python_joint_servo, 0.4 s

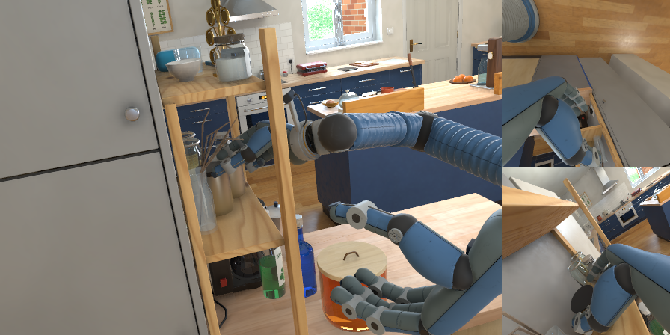R joints -32 93 -129 123 -150 -94 153, 635 -733 133, 90 -23 -37, -25 -97 0, 62, tips 27 15 198, 27 135 200, 11 70 120, -19 64 107. L joints 154 17 57 123 81 13 73, 553 -182 148, 56 -82 5, 1 6 100, 104, tips 27 -10 198, 37 -140 200, 7 -140 200, -22 -142 194. Torso joints 304. Camera 761 302 480, -17 -92 -34, -96 23 -13
right.servo_j([-0.554, 1.628, -2.247, 2.143, -2.621, -1.646, 2.663])
right.gripper.move(0.062)
right.move_thumb(0.027, 0.015, 0.198)
right.move_index(0.027, 0.135, 0.200)
right.move_middle(0.011, 0.070, 0.120)
right.move_ring(-0.019, 0.064, 0.107)
left.servo_j([2.684, 0.305, 0.987, 2.144, 1.414, 0.230, 1.275])
left.gripper.move(0.104)
left.move_thumb(0.027, -0.010, 0.198)
left.move_index(0.037, -0.140, 0.200)
left.move_middle(0.007, -0.140, 0.200)
left.move_ring(-0.022, -0.142, 0.194)
torso.move(0.304)

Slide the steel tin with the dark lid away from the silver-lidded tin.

right.servo_j([-0.697, 1.654, -2.155, 2.095, -2.641, -1.601, 2.694])
right.move_thumb(0.027, 0.014, 0.198)
right.move_middle(0.010, 0.070, 0.120)
right.move_ring(-0.019, 0.065, 0.106)
left.servo_j([2.687, 0.303, 0.983, 2.143, 1.420, 0.224, 1.270])
left.gripper.move(0.105)
left.move_middle(0.007, -0.141, 0.199)
left.move_ring(-0.022, -0.141, 0.194)
